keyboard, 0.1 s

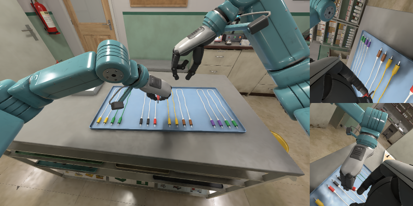R 93 171 314, 0 100 -1, -100 0 0, 10, tips 15 29 124, 15 65 125, 7 43 74. L 15 265 311, 0 86 51, -100 0 1, 1, tips 15 -35 124, 16 -56 125, 7 -45 63. Base. Head 0 43. Camera 390, 0 68 73, 100 0 0

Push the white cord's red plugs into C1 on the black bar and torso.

R> a16 r3 w8 L> a3 r10 w6 i5 x1
